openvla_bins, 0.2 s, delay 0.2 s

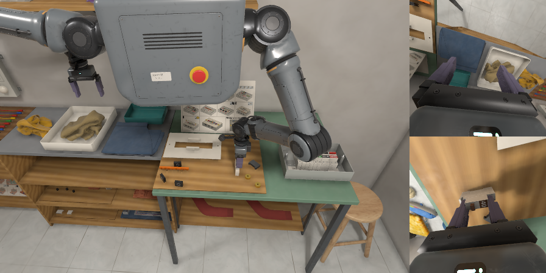R 164 119 1189, 2 77 64, 8 -64 76, 44. L -508 -191 1101, 3 77 64, -100 3 0, 94. Base. Camera 926, -3 -77 -64

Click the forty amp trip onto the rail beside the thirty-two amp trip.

135 112 116 127 110 113 93 128 128 128 128 128 128 255 128 128 128
